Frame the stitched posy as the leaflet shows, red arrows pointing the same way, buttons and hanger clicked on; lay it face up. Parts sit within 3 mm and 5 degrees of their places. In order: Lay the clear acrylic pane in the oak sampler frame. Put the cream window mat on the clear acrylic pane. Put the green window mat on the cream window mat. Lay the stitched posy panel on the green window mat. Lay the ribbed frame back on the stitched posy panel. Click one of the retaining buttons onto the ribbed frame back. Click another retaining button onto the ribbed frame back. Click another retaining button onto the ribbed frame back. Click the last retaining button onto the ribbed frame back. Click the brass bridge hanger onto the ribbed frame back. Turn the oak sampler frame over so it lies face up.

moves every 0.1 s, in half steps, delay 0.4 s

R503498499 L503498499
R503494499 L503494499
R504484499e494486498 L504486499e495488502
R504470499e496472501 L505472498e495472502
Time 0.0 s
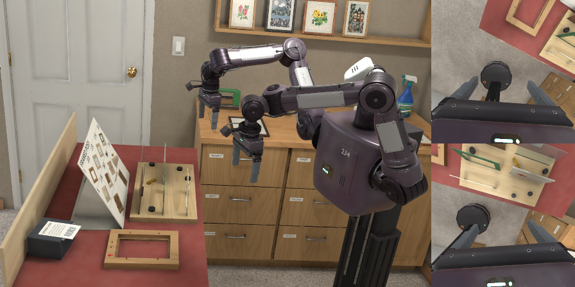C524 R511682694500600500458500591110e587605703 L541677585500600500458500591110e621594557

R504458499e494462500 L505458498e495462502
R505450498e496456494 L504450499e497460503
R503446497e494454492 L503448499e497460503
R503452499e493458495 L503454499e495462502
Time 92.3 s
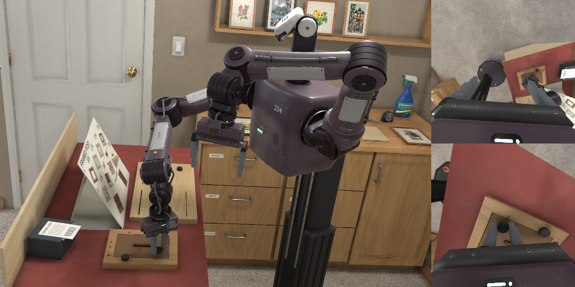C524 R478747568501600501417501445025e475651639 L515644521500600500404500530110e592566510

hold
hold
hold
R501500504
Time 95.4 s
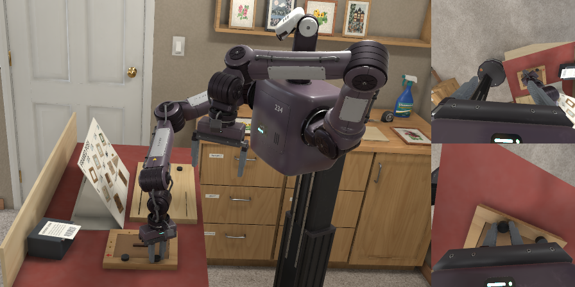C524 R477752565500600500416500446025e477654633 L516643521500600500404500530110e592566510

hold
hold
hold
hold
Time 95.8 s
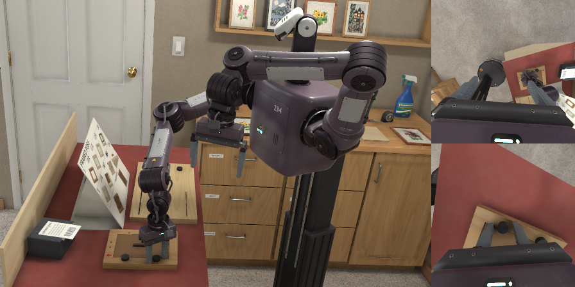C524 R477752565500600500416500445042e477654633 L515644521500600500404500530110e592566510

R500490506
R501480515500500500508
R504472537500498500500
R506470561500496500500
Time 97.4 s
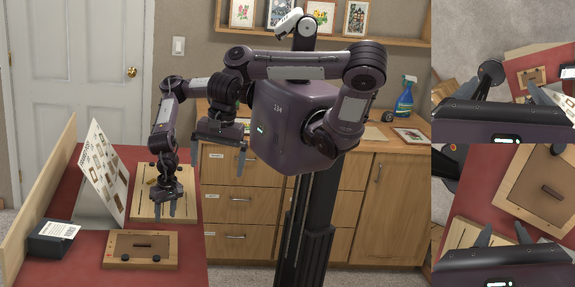C524 R479743615500600499421499439050e478645681 L515643521500600500404500530110e592566510

R510498605500496500500
R508498603500496500500
R508498605500496500500
R508496605500496500500
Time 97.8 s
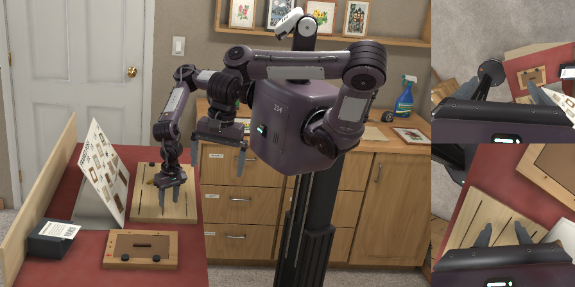C524 R480742639500600500423500436050e489639701 L515643521500600500404500530110e592566510

R508498605500494500500
R508498603502494501500e567472532
R508498605502496501500e567478526
R506500604500496500500e557476518
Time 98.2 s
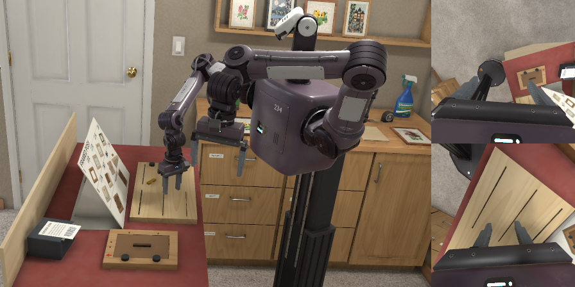C524 R481742662500600499425500433050e505630716 L515643521500600500404500530110e592566510

R510500605500494500500
R508500603
R508502605500496500500
R508504603500494500500
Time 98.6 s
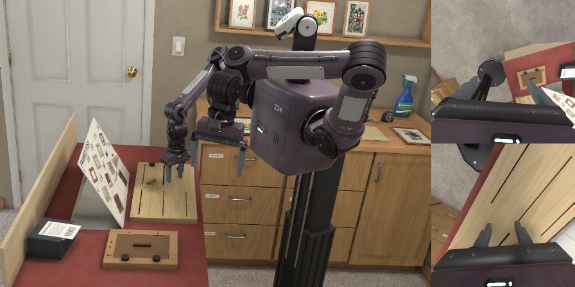C524 R482742685500600500428500431050e521624724 L515643521500600500404500530110e592566510

R506506598e516492502
R507508589502496501500e510498501
R506510566
R505508540
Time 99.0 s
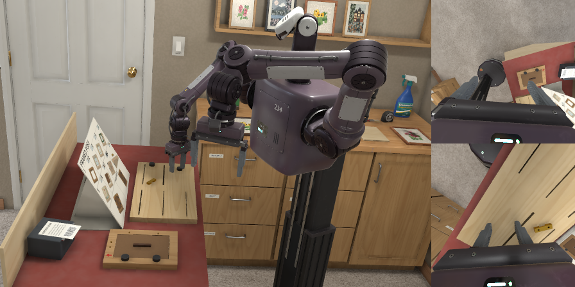C524 R483742705500600500430500428050e530618726 L515643521500600500404500530110e592566510

R503504516
hold
R503498499
hold
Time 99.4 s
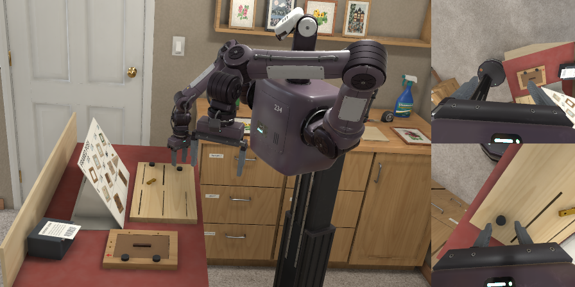C524 R484745725500600500433500426050e532617726 L515643521500600500404500530110e592566510

hold
hold
R503498499
R503498497
hold
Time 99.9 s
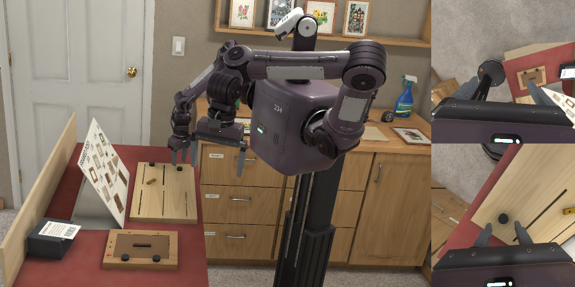C524 R484745727500600500433500426050e532617726 L515643521500600500404500530110e592566510

hold
hold
R503504497500498500500
R506512494
R507522492499498502500
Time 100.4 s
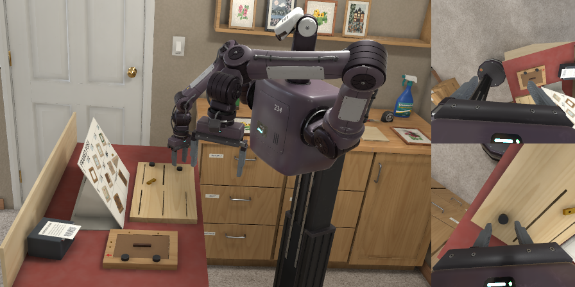C524 R484745727500600500433500426050e532617726 L515643521500600500404500530110e592566510

R507528492499500502460
R504522495500500500460
R503512499500500500460
R504504499
R504500499
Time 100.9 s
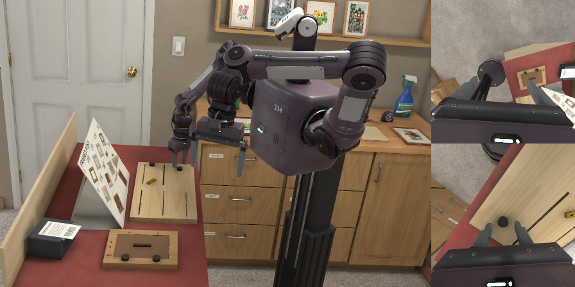C524 R485748726500600500434500425050e530618725 L515643521500600500404500530110e592566510

R503498499500500500460
hold
hold
hold
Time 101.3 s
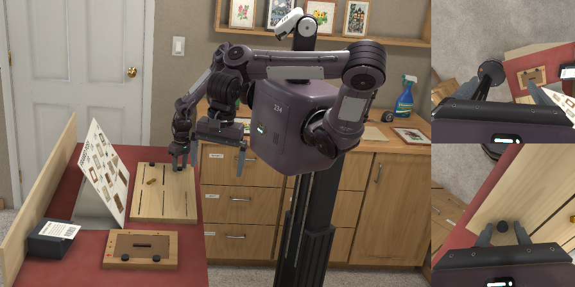C524 R485752725500600500434500425040e528620725 L515643521500600500404500530110e592566510

R502488494
R498478487
R494472464
R486470438
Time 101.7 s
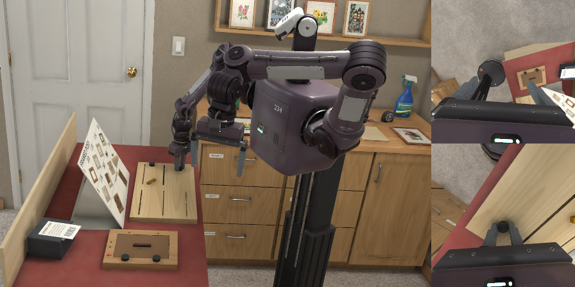C524 R485752725500600500434500425025e527620725 L515643521500600500404500530110e592566510

R479476416
R473486401
R470490394
R471492395
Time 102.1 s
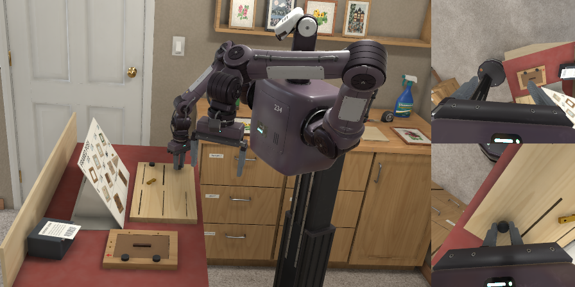C524 R484748719500600500433500425025e529618725 L515643521500600500404500530110e592566510

R471494395
R473496397
R473496395
R471496395
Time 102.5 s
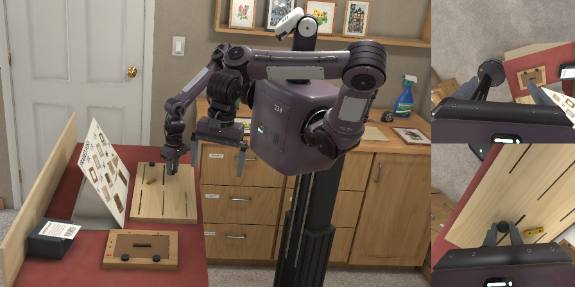C524 R477745698500600500433500425025e524621724 L515643521500600500404500530110e592566510

R471496395
R473498395e424530450
R473498397
R471498396
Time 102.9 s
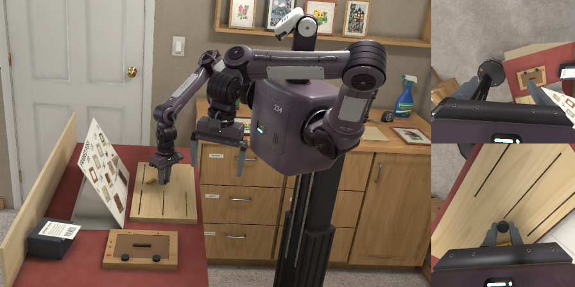C524 R471744675500600500434500425025e512627720 L515643521500600500404500530110e592566510

R475502396
R473500395
R473500395
R471502395
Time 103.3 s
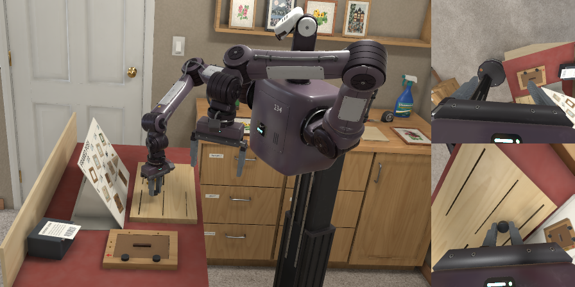C524 R464744652500600500434500425025e496634709 L515643521500600500404500530110e592566510

R473504395
R473504395e459516399
R475508402
R476512411
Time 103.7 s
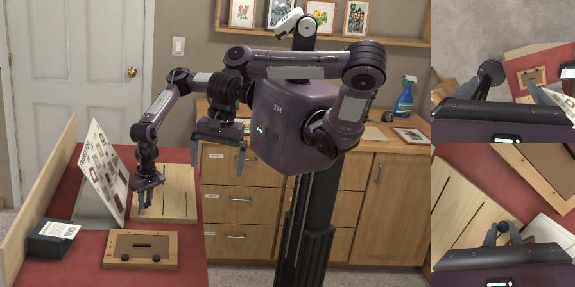C524 R458745629500600500434500425025e483640693 L515643521500600500404500530110e592566510

R485512435
R491508461
R497504484
hold
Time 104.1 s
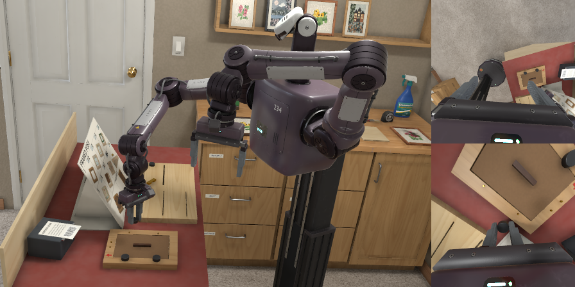C524 R452747606501600500434500425025e474644672 L515644521500600500404500530110e592566510

hold
R502498501
hold
hold
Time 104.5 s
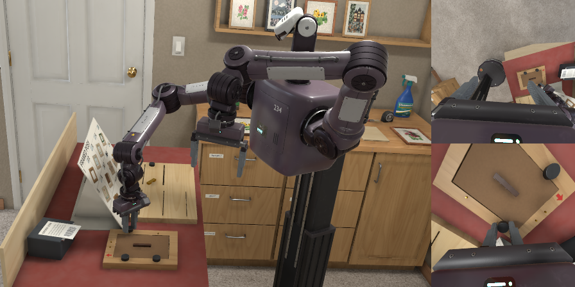C524 R450748599500600500434500425025e473646661 L515643521500600500404500530110e592566510

hold
hold
hold
R502502501502502501500
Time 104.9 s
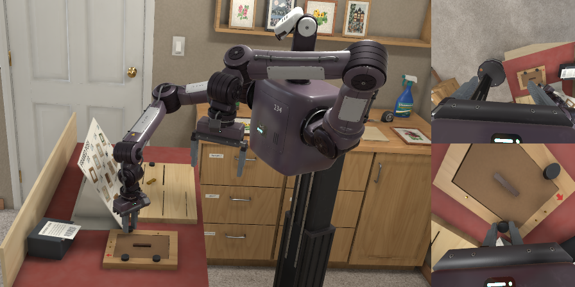C524 R450748599500600500434500425025e473646661 L515643521500600500404500530110e592566510

R502504501
R502508501
R502510501
R502508501
R501506503
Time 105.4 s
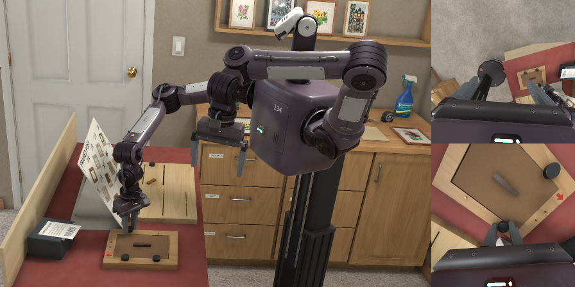C524 R450749599500600500433500426025e473647661 L515643521500600500404500530110e592566510

hold
hold
hold
hold
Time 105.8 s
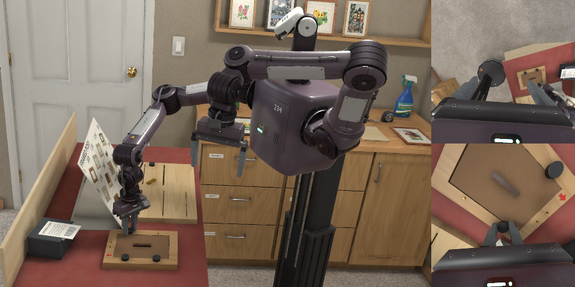C524 R450750599500600501433500426025e473647660 L515643521500600500404500530110e592566510

hold
hold
hold
hold
R501504504
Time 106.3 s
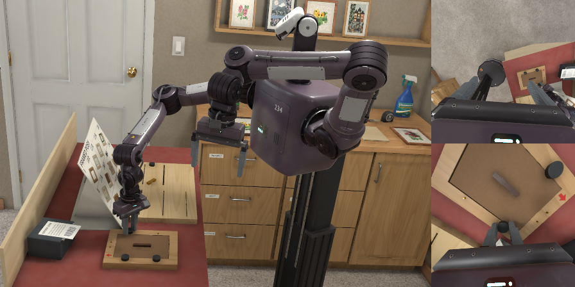C524 R450750599500600501433500426025e473647660 L515643521500600500404500530110e592566510

R503504503
R504504501
R504506501
hold
R503504499
R501504498
R500504500
hold
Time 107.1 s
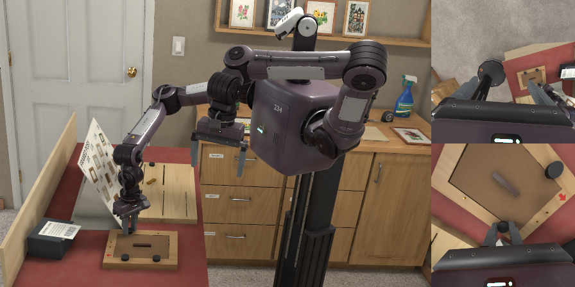C524 R450750599500600501433500426025e473647660 L515643521500600500404500530110e592566510

R497506501
hold
R499504504
R502504505
R502504507
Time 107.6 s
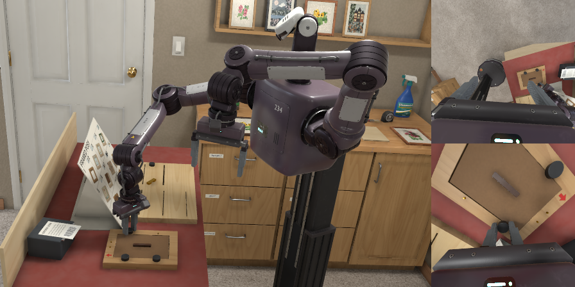C524 R450750599500600501433501426025e473647660 L515643521500600500404500530110e592566510

R504504508
R506506508
R508506507
R503500503
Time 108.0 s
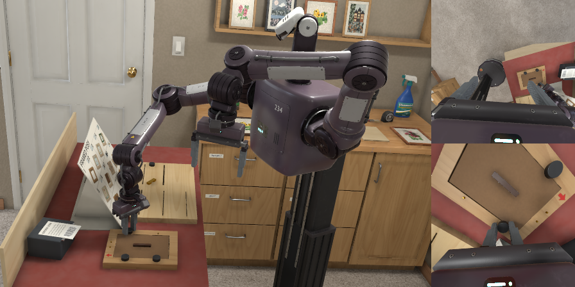C524 R449750598500600500433500426025e473647660 L515644521500600500404500530110e592566510

R502500501
R500504500
R502506501499500502500
R502508501
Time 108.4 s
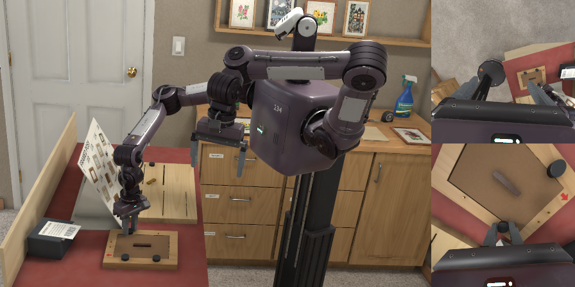C524 R450751599500600500433500426025e473648661 L515643521500600500404500530110e592566510

R502510501
R501510503
R501510503
R501512503500500500500
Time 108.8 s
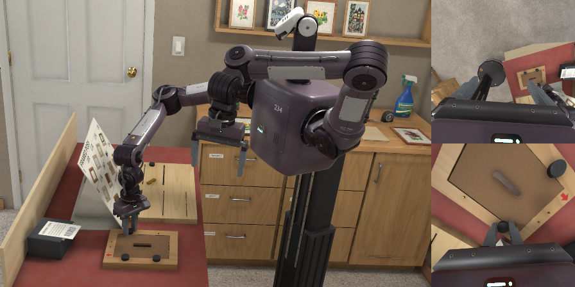C524 R450751599499600500433500426025e473648661 L515643521500600500404500530110e592566510

hold
hold
hold
R500500500
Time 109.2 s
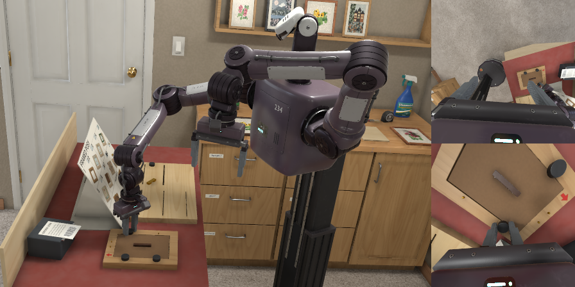C524 R450751599499600500433500426025e473648661 L515643521500600500404500530110e592566510

hold
hold
hold
hold
R502498501
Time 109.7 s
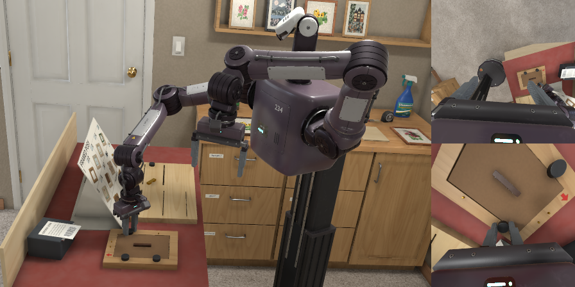C524 R450751599500600500433500426025e473648661 L515644521500600500404500530110e592566510

hold
hold
hold
R502500501500500500517
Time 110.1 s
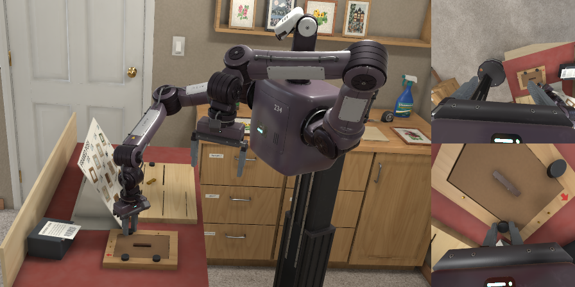C524 R450751599500600500433500426025e473648661 L515643521500600500404500530110e592566510

hold
hold
R499500502
hold
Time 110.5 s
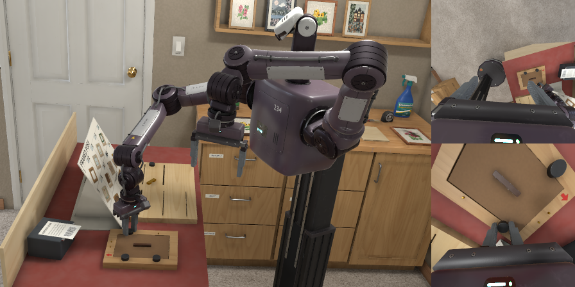C524 R450751599500600500433500426025e473648661 L515643521500600500404500530110e592566510

hold
R504498499
hold
hold
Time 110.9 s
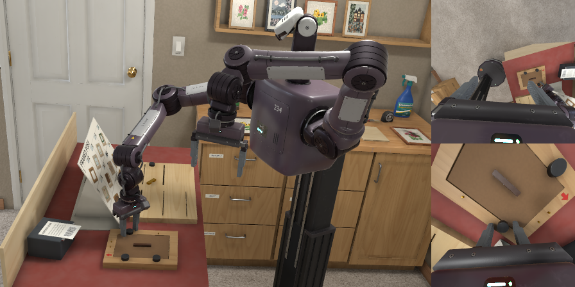C524 R449752599500600500433500426042e473648661 L515643521500600500404500530110e592566510

hold
R502490507
R503480516500498500508
R503472539500496500500
R505468563500492500500
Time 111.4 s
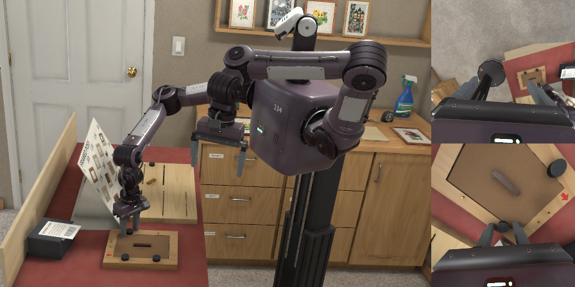C524 R450752599500600500433500426042e473648661 L515643521500600500404500530110e592566510

R505474587500490500500
R506482604500488500500
R506488610500488500500
R506492608500488500500
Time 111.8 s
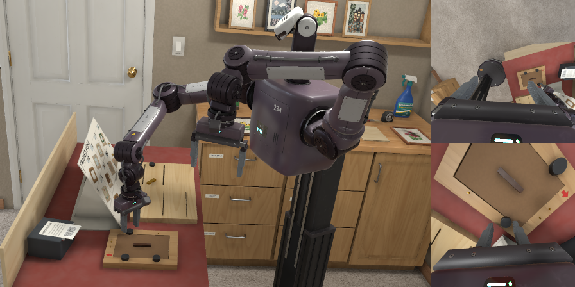C524 R450748603500600500434500425042e474646666 L515644521500600500404500530110e592566510

R506494608500488500500
R506494608500488500500
R507494606500488500500
R507494606500486500500
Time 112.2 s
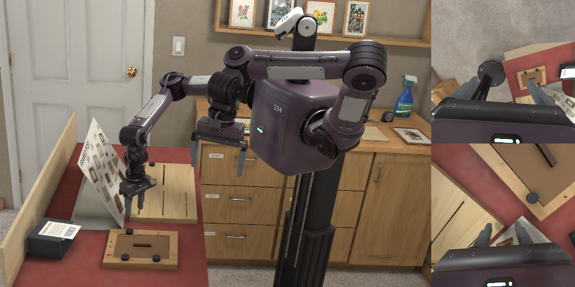C524 R450744625499600500441500419050e479641685 L515643521500600500404500530110e592566510

R507494606500486500500
R506496608500488500500
R506496608500488500500
R506496608500488500500
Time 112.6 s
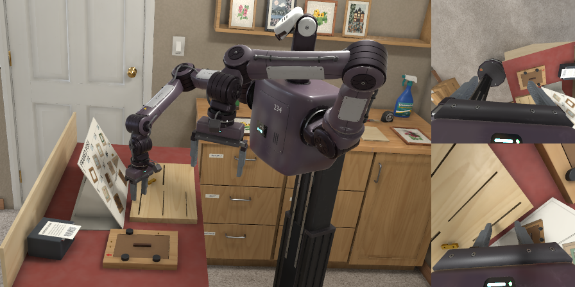C524 R451743649499600500449500414050e489636701 L515643521500600500404500530110e592566510

R506498608500488500500
R506498608502488501500
R507498606502488501500
R507500606500488500500
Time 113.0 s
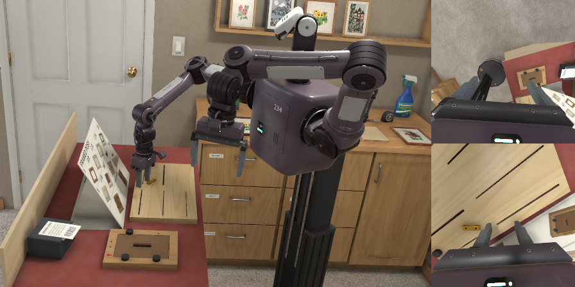C524 R452742673500600500458499409050e500632713 L515643521500600500404500530110e592566510

R505502606500488500500
R507502606500488500500
R506506602500488500500
R505510593502490501500
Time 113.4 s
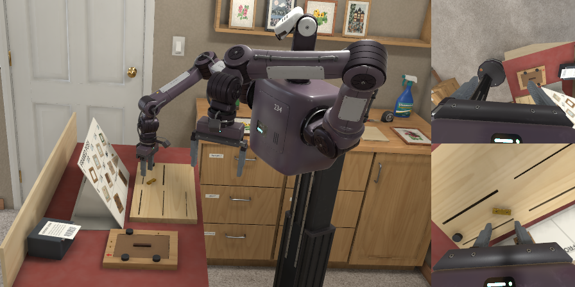C524 R453742697500600500466500406050e509628718 L515643521500600500404500530110e592566510

R504510567501492503500
R504506542
R504502518500498500500
hold
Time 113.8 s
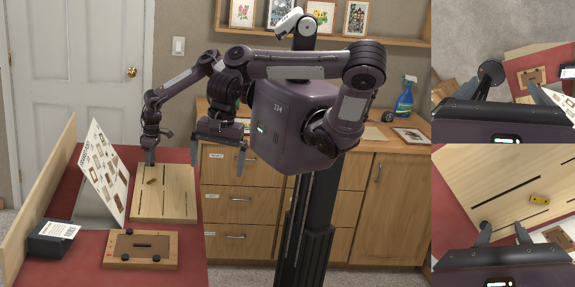C524 R453743720500600499475499403050e512627720 L515643521500600500404500530110e592566510

R503498499
hold
R502500501
R502506501
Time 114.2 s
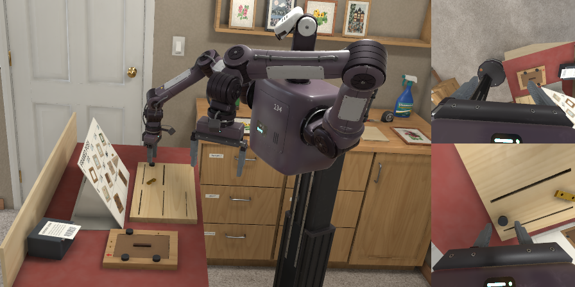C524 R453745731500600499479499402050e511627719 L515643521500600500404500530110e592566510

R504512499502500501500
R505520498
R503526497502500501460
R503520499500500500460
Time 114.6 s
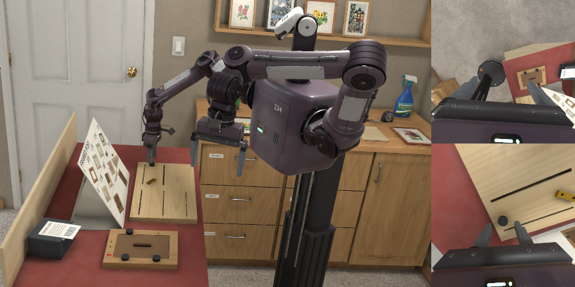C524 R453746731500600499479499402050e511627719 L515643521500600500404500530110e592566510

R502512501500500500460
R503504499
hold
R503496499500500500461
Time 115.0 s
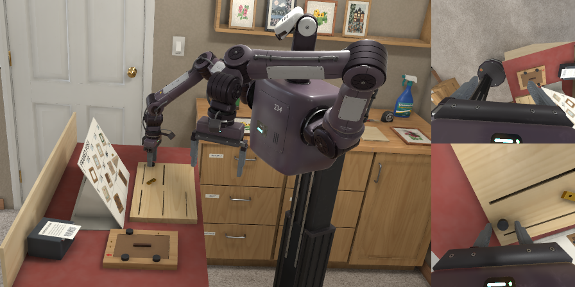C524 R454751731500600500479500402050e509629718 L515643521500600500404500530110e592566510

hold
hold
hold
hold
